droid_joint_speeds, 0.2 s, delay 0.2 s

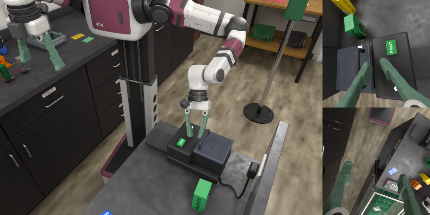R joints 110 3 12 -156 115 -155, 526 33 426, 0 0 -100, 0 100 0, 100. L joints -21 81 110 -127 47 22, 361 449 129, 53 15 -83, -2 -98 -20, 20. Torso joints 903. Camera 957 540 770, -71 -26 -66, -35 94 0

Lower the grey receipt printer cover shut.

[0.11, 0.01, -0.28, 0.00, -0.16, -0.08, 0.00, 0.24, 0.50, 0.39, 0.18, 0.46, 0.46, 0.40, 0.001]
